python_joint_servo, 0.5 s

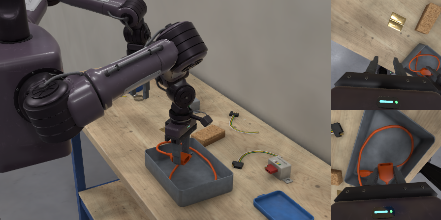R joints 107 -1 -128 84 -54 20 -126, 485 18 928, 0 0 -100, -85 -53 0, 41. L joints 122 52 -125 106 -76 16 -13, 473 280 1036, 0 0 -100, 46 -89 0, 44. Torso joints 783. Base. Camera -119 -1087 1706, 40 80 -44, 89 -46 -2
right.servo_j([1.868, -0.013, -2.226, 1.469, -0.942, 0.356, -2.201])
right.gripper.move(0.041)
left.servo_j([2.132, 0.907, -2.186, 1.847, -1.328, 0.273, -0.228])
left.gripper.move(0.044)
torso.move(0.783)
base.move(0.000, 0.000, 0.000)

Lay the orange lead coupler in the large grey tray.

right.servo_j([1.776, 0.056, -2.244, 1.466, -0.931, 0.265, -2.271])
right.gripper.move(0.032)
left.servo_j([2.130, 0.908, -2.187, 1.846, -1.326, 0.272, -0.230])
